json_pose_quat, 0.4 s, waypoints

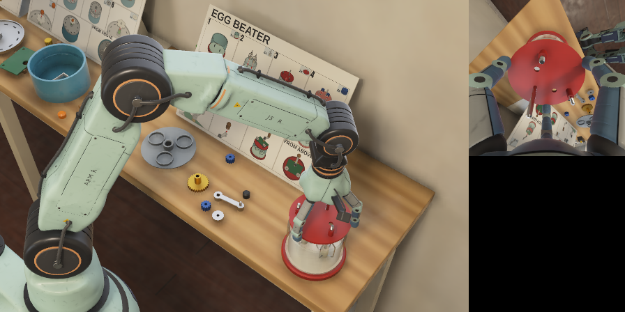R 351 -318 144, 0 0 -100, -43 90 0, 118, tips 0 -69 148, 59 33 147, -56 31 147. Base. Camera -312 -646 1170, 50 41 -76, 64 -77 0
{"arm": {"position": [0.351, -0.318, 0.144], "rotation": [0.002, -0.219, 0.976, -0.002], "gripper": 0.118, "thumb": [0.000, -0.069, 0.148], "index": [0.059, 0.033, 0.147], "middle": [-0.056, 0.031, 0.147]}, "base": [0.000, 0.000, 0.000]}

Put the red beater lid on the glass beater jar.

{"arm": {"position": [0.351, -0.316, 0.130], "rotation": [-0.001, -0.214, 0.977, -0.001], "gripper": 0.103, "thumb": [0.000, -0.045, 0.149], "index": [0.028, 0.015, 0.146], "middle": [-0.026, 0.015, 0.145]}}
